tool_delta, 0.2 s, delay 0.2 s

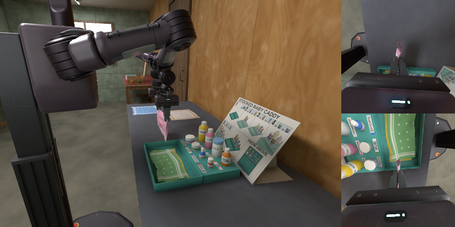R -15 303 816, 0 100 1, -97 1 -26, 2. L -70 303 1005, 1 100 0, 96 -1 27, 2. Base. Camera 493, 0 32 95, 100 -1 0

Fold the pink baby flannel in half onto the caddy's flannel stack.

R560487499500500500499 L440513499500500500499 B500500500
